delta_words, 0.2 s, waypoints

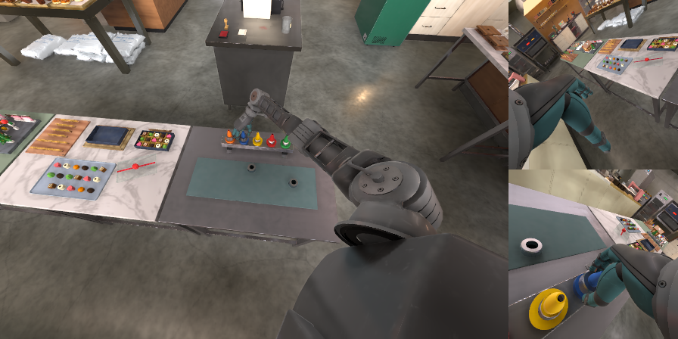R -59 736 601, 0 100 0, -88 0 -48, 48, tips 15 15 124, 24 79 126, 6 78 125, -10 40 66. L -487 381 -119, 0 100 0, 86 0 -50, 96, tips 15 12 123, 21 -106 124, 4 -106 125, -13 -107 122. Base. Head -60 62. Camera 819, 0 88 47, 100 0 0

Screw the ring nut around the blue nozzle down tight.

R right 0 tipaway 0 close 2t500503500i500497500m500497500r500500500 L right 0 B500500500 E500500
